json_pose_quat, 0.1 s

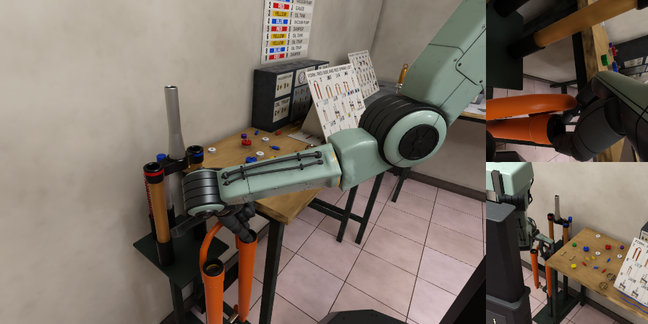R 490 78 145, -43 -26 -86, 51 -86 0, 13, tips 20 34 149, 21 79 151, 8 52 90, -13 48 80. Base. Camera 300 551 622, 35 -80 -48, -91 -42 3
{"arm": {"position": [0.490, 0.078, 0.145], "rotation": [0.070, 0.930, 0.258, -0.252], "gripper": 0.013, "thumb": [0.020, 0.034, 0.149], "index": [0.021, 0.079, 0.151], "middle": [0.008, 0.052, 0.090], "ring": [-0.013, 0.048, 0.080]}, "base": [0.000, 0.000, 0.000]}

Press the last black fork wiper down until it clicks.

{"arm": {"position": [0.490, 0.078, 0.140], "rotation": [0.069, 0.930, 0.258, -0.251], "index": [0.021, 0.078, 0.151]}}
